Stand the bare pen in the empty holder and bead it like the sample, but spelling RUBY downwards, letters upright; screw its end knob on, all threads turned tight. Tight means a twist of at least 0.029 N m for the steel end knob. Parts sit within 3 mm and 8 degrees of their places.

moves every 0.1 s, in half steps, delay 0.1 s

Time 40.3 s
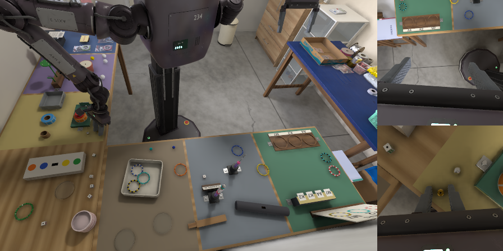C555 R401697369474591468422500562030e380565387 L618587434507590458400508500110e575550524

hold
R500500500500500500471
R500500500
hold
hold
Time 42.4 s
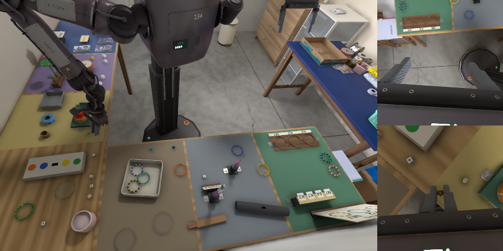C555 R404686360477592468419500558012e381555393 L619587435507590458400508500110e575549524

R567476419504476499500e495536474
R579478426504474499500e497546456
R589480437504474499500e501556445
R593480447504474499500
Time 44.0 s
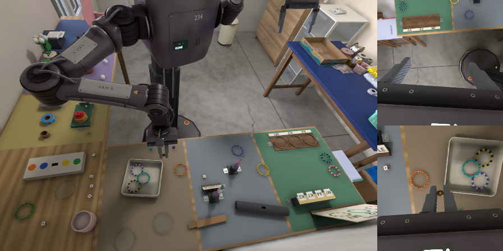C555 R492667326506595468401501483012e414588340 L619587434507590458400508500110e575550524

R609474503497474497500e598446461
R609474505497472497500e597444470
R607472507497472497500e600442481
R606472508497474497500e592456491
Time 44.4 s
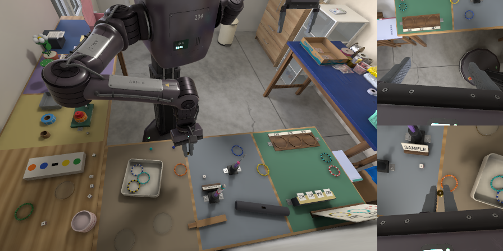C555 R517661326514594469407501463012e436577331 L619587434507590458400508500110e575550524

R606472508494474497500
R607474510494474497500
R607472510494476497500
R603472511496476498500
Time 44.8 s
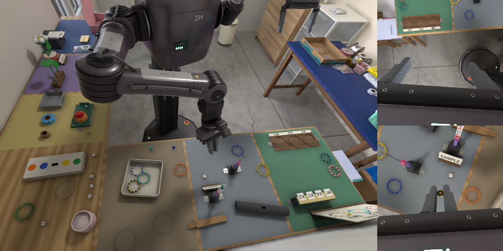C555 R541655328521593469416501445012e456571330 L619587434507590458400508500110e574550524

R596474509497482497500
R582478506497488497500
R559486502
R540490499499498499500
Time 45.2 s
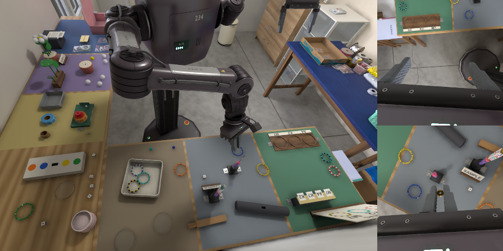C555 R562651329526592469424500435012e473570334 L619587434507590458400508500110e574550524

R518494499
hold
hold
hold
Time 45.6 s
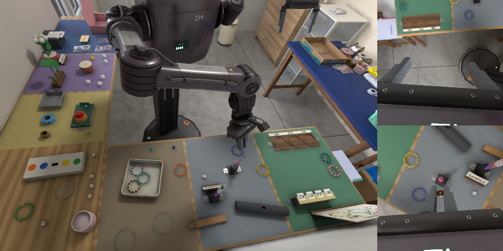C555 R566650329526591469424500435012e477569335 L619587434507590458400508500110e574550524

hold
R496498498
R494498500
hold
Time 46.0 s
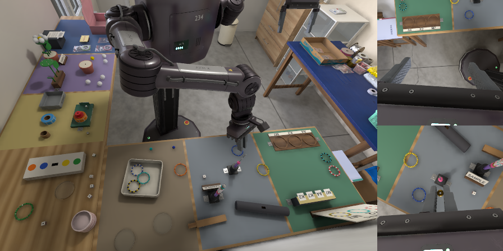C555 R566650329526591469424500435012e477569335 L619587434507590458400508500110e574550524

hold
hold
R506500492
R513500482
R518502478e518494508
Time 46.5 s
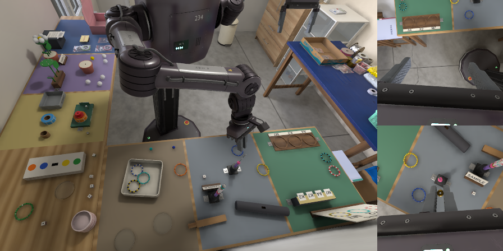C555 R566650328526591469424500435012e477569335 L619587434507590458400508500110e574550524

R516502479e518494508
R512500483e513504505
R505500490
R500500497
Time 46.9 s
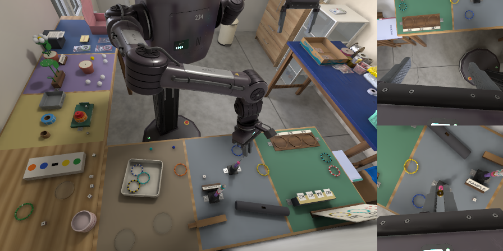C555 R570650324526592469424500435012e481569337 L619587434507590458400508500110e574550524

R497502500
R496504501
R499506501
R499506501
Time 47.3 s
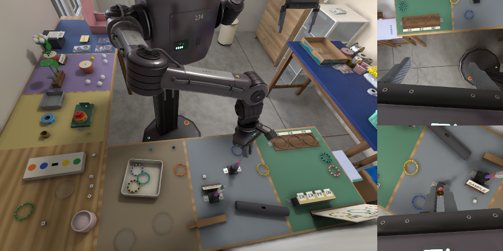C555 R570651323526591469424500435012e481570337 L619587434507590458400508500110e574550524

hold
R496500501
hold
hold
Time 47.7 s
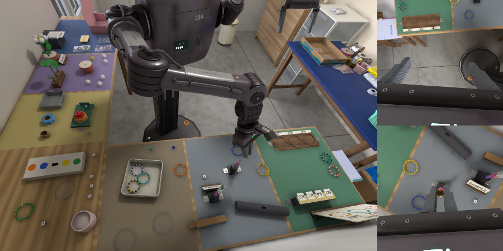C555 R571652323526591469424500435012e481570337 L619587434507590458400508500110e574550524

hold
R499514501
R499530501
R496544501
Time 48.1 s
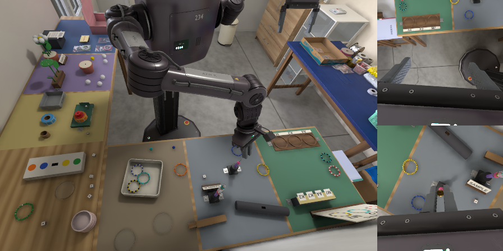C555 R571655323526592469424500435012e481571337 L619587434507590458400508500110e574550524

R494550500
R494554503
R497550503
R497540503
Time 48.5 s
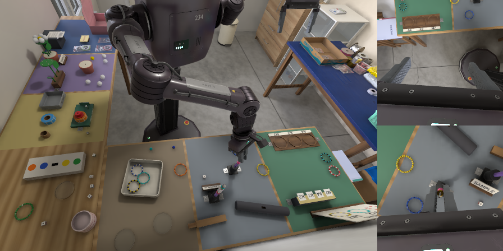C555 R570666323526592469424500435012e482577337 L619587434507590458400508500110e574550524

R497528503500500500514
R496514501
hold
hold
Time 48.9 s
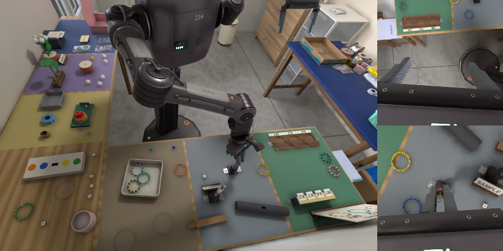C555 R570672323526592469424500435012e483581337 L619587434507590458400508500110e574550524

hold
hold
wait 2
R482494519
R463492537
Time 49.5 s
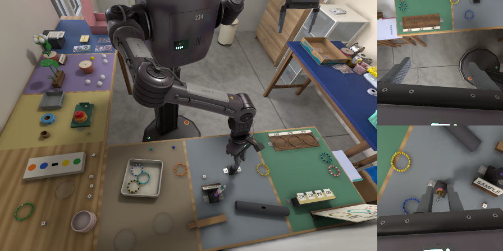C555 R570671324526592469424500435026e483581337 L619587434507590458400508500110e574550524

R437490547
R415492549500504500500e447488481
R398496537501508499500e433488478
R389502521500510500500
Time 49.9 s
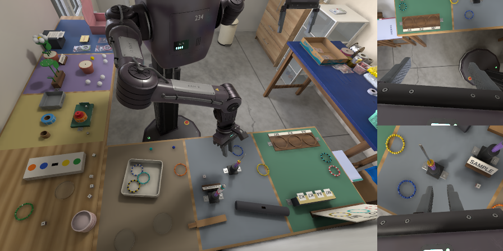C555 R555670334526591469423500437026e474579333 L619587434507590458400508500110e574550524

R386504510501512501500
R385506503501514501503
R385508497501514501500
R387508493500512500500
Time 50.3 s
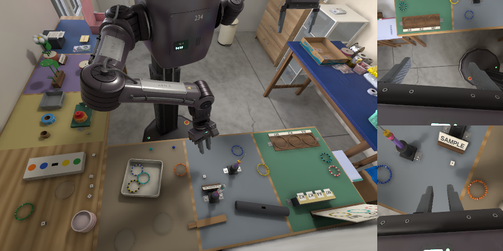C555 R530671335522592467417500444026e455578330 L619587434507590458400508500110e575550524

R386508492500512500500e398494510
R386510492500514500500
R387510490500514500500
R389508489499512501500
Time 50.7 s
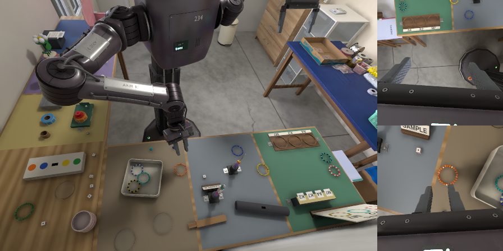C555 R508673334520592465412501452029e431578333 L619587434507590458400508500110e575550524

R389508489499512501500
R387510490500514500500
R387510493500514500500
R387508493500512500500
